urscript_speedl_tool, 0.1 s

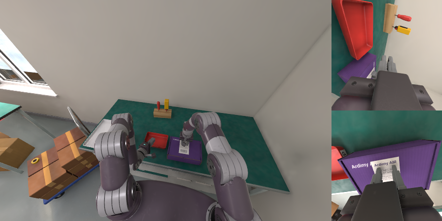R 153 806 451, 0 100 1, 98 0 -18, 30. L -95 735 437, 42 29 86, 6 -95 30, 7. Base. Head 12 44. Camera 906, 0 70 72, 100 0 0

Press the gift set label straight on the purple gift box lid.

speedl(in_tool([-0.019, -0.002, 0.014, 0.00, 0.00, 0.00]), a=5) # right
rq_move(173) # right
speedl(in_tool([0.000, 0.000, 0.000, 0.00, 0.00, 0.00]), a=5) # left
rq_move(233) # left
set_base([0.000, 0.000, 0.00])
set_head([0.00, 0.00])
